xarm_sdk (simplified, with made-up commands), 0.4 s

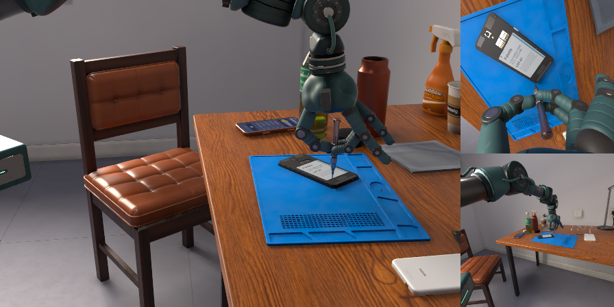R 678 477 73, 10 9 -99, 92 38 12, 0, tips 0 -11 128, 35 95 135, 12 6 130, -12 6 130, -35 88 140. Camera 1051 -299 404, -57 73 -37, 79 61 -1
arm.set_servo_cartesian([677.5, 477.3, 72.7, 172.9, -2.6, 113.1])
arm.set_gripper_position(0)
arm.move_thumb(0.0, -10.9, 127.9)
arm.move_index(34.5, 95.5, 134.7)
arm.move_middle(11.5, 6.2, 129.7)
arm.move_ring(-11.5, 6.1, 130.0)
arm.move_little(-34.5, 88.4, 140.3)

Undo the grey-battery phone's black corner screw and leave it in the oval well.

arm.set_servo_cartesian([675.1, 479.5, 72.4, 172.5, -3.1, 62.8])
arm.set_gripper_position(3)
arm.move_thumb(0.0, -7.1, 125.7)
arm.move_index(34.5, 94.9, 135.1)
arm.move_middle(11.5, 3.4, 128.5)
arm.move_ring(-11.5, 3.0, 128.5)
arm.move_little(-34.5, 92.7, 136.9)
